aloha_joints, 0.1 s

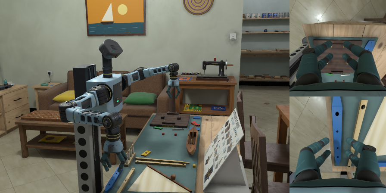R joints 103 108 -100 87 86 -93 -22, 287 -642 70, 0 0 -100, 100 1 0, 39, tips 19 -28 131, 19 27 132, -19 27 131, -19 -28 131. L joints 96 80 -82 102 -86 103 23, 431 413 160, 0 0 -100, 100 1 0, 26, tips 19 21 131, 19 -21 132, -19 -20 131, -19 21 131. Torso joints 609. Base. Camera 695 -1833 687, -21 95 -23, 98 21 -2
[1.677, 1.392, -1.437, 1.775, -1.499, 1.797, 0.399, 0.23, 0.019, 0.021, 0.131, 0.019, -0.021, 0.132, -0.019, -0.020, 0.131, -0.019, 0.021, 0.131, 1.799, 1.889, -1.740, 1.513, 1.498, -1.616, -0.378, 0.35, 0.019, -0.028, 0.131, 0.019, 0.027, 0.132, -0.019, 0.027, 0.131, -0.019, -0.028, 0.131, 0.609, 0.000, 0.000, 0.000]

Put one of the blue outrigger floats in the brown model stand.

[1.680, 1.391, -1.435, 1.773, -1.498, 1.801, 0.400, 0.23, 0.019, 0.021, 0.131, 0.019, -0.021, 0.132, -0.019, -0.021, 0.131, -0.019, 0.021, 0.131, 1.785, 1.888, -1.789, 1.505, 1.506, -1.554, -0.381, 0.35, 0.019, -0.028, 0.131, 0.019, 0.027, 0.132, -0.019, 0.027, 0.131, -0.019, -0.028, 0.131, 0.608, 0.000, 0.000, 0.000]
